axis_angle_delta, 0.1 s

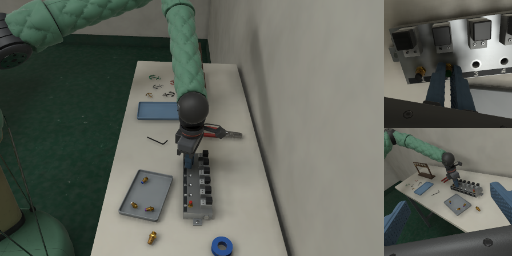R 648 -92 1227, -5 98 -19, 100 3 -9, 110. L 599 511 845, 0 0 -100, 42 -91 0, 9. Camera 1085 -32 1563, -52 58 -62, 72 69 5

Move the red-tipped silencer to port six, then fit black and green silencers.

right position: 0.0 0.0 0.0; rotation: 0.02 0.54 0.84 0.1
left position: 0.0 0.1 0.0; rotation: 0.45 0.51 -0.73 0.8; gripper: 0.0
